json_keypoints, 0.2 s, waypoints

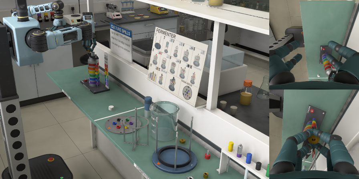R 482 81 257, 0 0 -100, 94 35 0, 0, tips 19 -5 130, 19 3 129, -19 3 129, -19 -3 130. L 363 313 310, 0 0 -100, 100 -1 0, 60, tips 19 38 120, 19 -38 120, -19 -38 120, -19 38 120. Base. Camera -360 -1960 925, 46 79 -41, 86 -51 0
{"right": {"points": [482.2, 81.1, 377.0, 472.6, 77.2, 257.1, 491.4, 84.2, 257.0], "thumb": [18.9, -5.2, 129.7], "index": [18.6, 2.6, 129.4], "middle": [-18.6, 3.1, 129.4], "ring": [-18.6, -2.7, 129.6]}, "left": {"points": [362.6, 312.9, 429.8, 402.8, 312.2, 309.9, 323.0, 313.2, 309.7], "thumb": [18.6, 37.9, 120.3], "index": [18.6, -38.1, 120.1], "middle": [-18.6, -38.2, 120.1], "ring": [-18.6, 38.0, 119.8]}, "base": [0.0, 0.0, 0.000]}

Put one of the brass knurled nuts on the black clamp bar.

{"right": {"points": [481.7, 80.9, 370.0, 472.2, 77.1, 250.1, 491.0, 84.0, 250.0], "thumb": [18.4, -0.4, 127.6], "index": [18.6, -6.9, 124.5], "middle": [-18.6, -6.5, 124.5], "ring": [-18.6, 7.3, 124.7]}, "left": {"points": [362.5, 313.0, 429.7, 402.8, 312.4, 309.8, 322.8, 313.5, 309.6], "thumb": [18.5, 38.6, 119.9], "index": [18.6, -38.0, 120.1], "middle": [-18.6, -38.0, 120.1], "ring": [-18.6, 38.0, 119.7]}}
